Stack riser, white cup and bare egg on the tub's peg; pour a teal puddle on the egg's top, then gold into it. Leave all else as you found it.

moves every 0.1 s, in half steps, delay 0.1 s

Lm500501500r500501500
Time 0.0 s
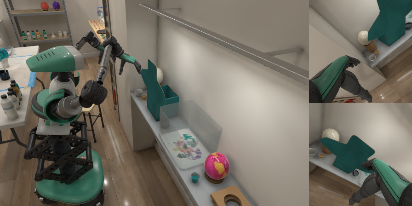C534 R462638540500600501595500532096t515488623i521606624m504606625r487607622l472604602e431626455 L408656621499600500405499469096t515512623i521394624m504394625r487393622l472396602e328656655

R508516496t500505501i500495501m500495500r500495500l500497502 L511512499502498501500t500494501i500506501m500506500r500506500l500504502
R520542490501498498500 L530530498505496504500t500490501i500510501m500511500r500511500l500508504
R533574483500494497500i500495501m500495500r500495500l500497502 L552554492507494508500t500487503i500507502m500505500r500506500l500505503
R541594476500492497500t500503501i500499500m500499500r500496500l500497502 L567570481509492512500t500497500i500501500r500501500l500498499
R542606475501492496500t500509502i500496501m500498500 L568582474509490512500t500498500i500501500m500501500r500502500l500499500
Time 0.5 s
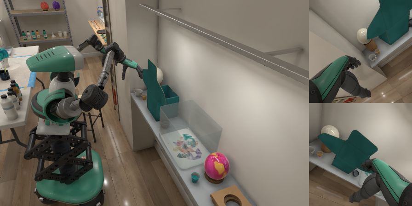C534 R468651538502600501594498535092t515493624i521600625m504601625r488600622l472601604e433633449 L417665619494600504406496465084t515501625i521402626m504401625r488401622l472401605e335655655

R541608473503490492500t500502500i500498500m500497500e500556447 L558590471509490507500t500485500i500509500m500506500l500503501
R539610472504490488500t500505501i500498501m500498500 L552594475510492503500t500501499i500500499m500503500r500502500l501500500
R536608473505490486500t500511501i500494501m500497500 L555592482510492500500t500495500i500502500m500502500r500501500l500502501
R535610474505490486500t500498499i500501499m500499500 L565586495t500508499i500497499m500499500l500502501e553502493
R535612474505488486500i500502499 L577576511500496500500i500499500l500503501
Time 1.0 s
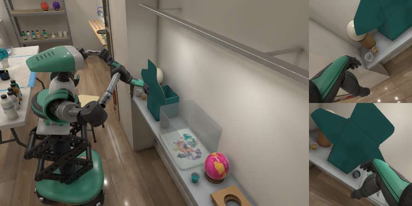C534 R478678531511599504590488542077t515504626i521594627m504598625r488599622l472599605e432648436 L432688615490599511409495458076t515496625i521406626m504405625r488404622l472403606e350654655

R532612474504488485500m500501500 L585562528494498498500
R530612475502488484500 L589552538490500497500
R535608474501490486500e484542472 L591546545488502496500l501501501
R549602472501490488500t500499500e487534480 L591544550486504495500
R567590476502492491500 L586546549485504493500l500501501
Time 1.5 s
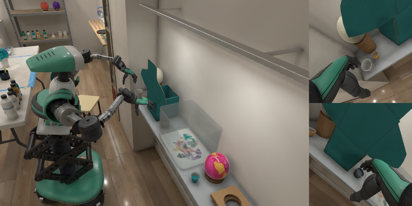C534 R488705525522597508583477551088t515496624i521599625m504598625r488599622l472599605e428660428 L454702623490600502409492459082t515501624i521405626m504405625r488404622l473404607e360658653

R582576482502494494500 L580552547485502493500l500499500e532518492
R579556493502496497500 L563550539488502496500
R562536502 L539544525
R537520508 L517530513497500498500
R519508507501500498500 L505514506
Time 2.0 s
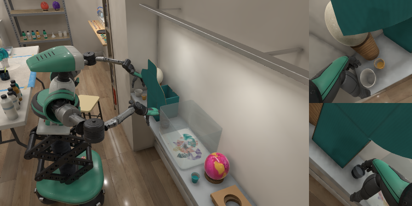C534 R504719523524597509581475553088t515495624i521598625m504598625r488599622l472599605e432664432 L468714630492600494408490461082t515501624i521405626m504405625r488404622l473404606e367662651

L502504504
R503500500
L500500500
hold
hold
hold
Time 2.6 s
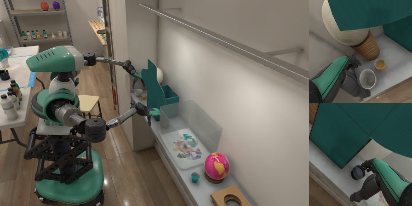C534 R506720523525596510581474553088t515495624i521598625m504598625r488599622l472599605e432664433 L468715630493600494408491461082t515501624i521405626m504405625r488404622l473404606e367662651

hold
R498498499
R498496499 L500496500
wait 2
R500500500 L498500499
hold
R505500504 L498504499
R523504510 L499518494
